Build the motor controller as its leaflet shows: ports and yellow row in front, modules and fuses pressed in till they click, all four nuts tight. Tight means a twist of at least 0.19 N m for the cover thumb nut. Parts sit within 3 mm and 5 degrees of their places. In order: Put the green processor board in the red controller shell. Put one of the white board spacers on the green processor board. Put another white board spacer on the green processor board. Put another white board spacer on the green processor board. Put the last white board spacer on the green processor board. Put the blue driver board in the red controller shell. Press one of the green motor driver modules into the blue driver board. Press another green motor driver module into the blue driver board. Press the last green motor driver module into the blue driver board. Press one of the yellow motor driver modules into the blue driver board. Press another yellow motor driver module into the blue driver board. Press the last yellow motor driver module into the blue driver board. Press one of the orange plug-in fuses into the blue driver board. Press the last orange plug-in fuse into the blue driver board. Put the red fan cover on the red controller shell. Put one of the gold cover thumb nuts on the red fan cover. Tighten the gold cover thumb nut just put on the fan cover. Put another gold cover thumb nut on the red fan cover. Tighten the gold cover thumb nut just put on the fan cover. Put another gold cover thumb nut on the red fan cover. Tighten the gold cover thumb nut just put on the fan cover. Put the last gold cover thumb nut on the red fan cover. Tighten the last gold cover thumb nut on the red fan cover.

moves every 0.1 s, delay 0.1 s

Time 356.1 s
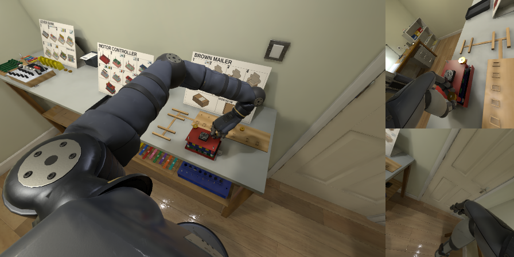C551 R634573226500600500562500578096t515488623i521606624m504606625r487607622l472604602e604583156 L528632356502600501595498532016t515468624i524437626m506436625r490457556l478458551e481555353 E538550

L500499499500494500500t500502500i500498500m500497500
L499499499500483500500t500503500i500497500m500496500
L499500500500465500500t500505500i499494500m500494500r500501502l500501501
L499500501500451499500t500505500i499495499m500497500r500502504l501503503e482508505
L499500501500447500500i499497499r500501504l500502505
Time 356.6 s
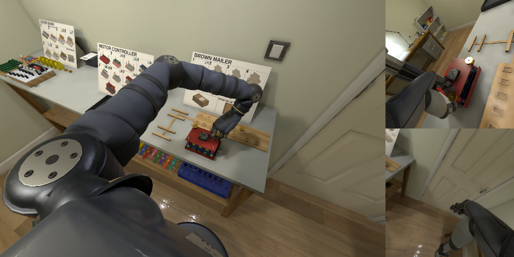C551 R634573226500600500562500578096t515488623i521606624m504606625r487607622l472604602e603583156 L528632356502600502582497557025t515472624i525433626m506432625r490457557l478458551e479557354 E538550

L499500501500447500500i499500500r500501504l500501503e470502506
L500500500500446499500r500500504l500500502
L500499500500446499500l501500502
L499499500500447500500e454499502
L498500501500447500500r500500502
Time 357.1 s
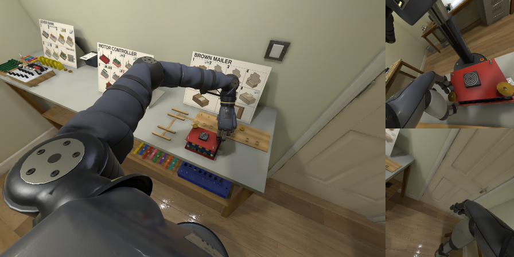C551 R634572226500600500562500578096t515488623i521606624m504606625r487607622l472604602e604583156 L528632356500600503498497600030t515476624i524430626m506430625r490459563l478461556e462559357 E538550

L499500500500447499500l500500502e452493497
L499500499500447499500
L499499500500449499500r500501501l500500502e464486495
L500500499501455499500
Re501500501 L500499499501464499500e485480497
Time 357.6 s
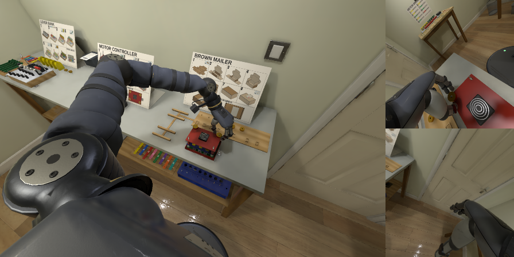C551 R634573226500600500562500578096t515488623i521606624m504606625r487607622l472604602e604583156 L528633356496600501416496555030t515476624i524431626m506430625r490459565l479461559e440555355 E538550

L500499499500471499500
L500500499500473499500
L500501498500474500500e498489499
L500500499500474500500e496499499
L500500500500473500500
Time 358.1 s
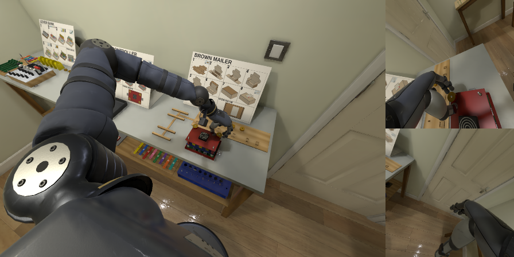C551 R634573226500600500562500578096t515488623i521606624m504606625r487607622l472604602e604583156 L528632356497600500400497501030t515476624i524431626m506430625r490460566l479461559e435546354 E538550

L500500500500473500500
L500500500500471500500
L500499500500464500500
L500499500500457500500
L501500500501452500500e526513506
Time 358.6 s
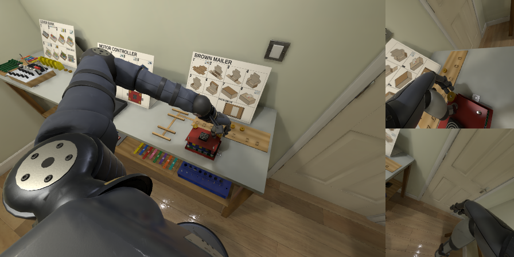C551 R634573226500600500562500578096t515488623i521606624m504606625r487607622l472604602e604584156 L528633356497600498414496449030t515476624i524431626m506430625r490460566l479461559e434552354 E538550

L501500500501449500500
L501500500500447500500e545511506
L501501500500446500500
L501500500500446501500e548514501
L500500499500447501500
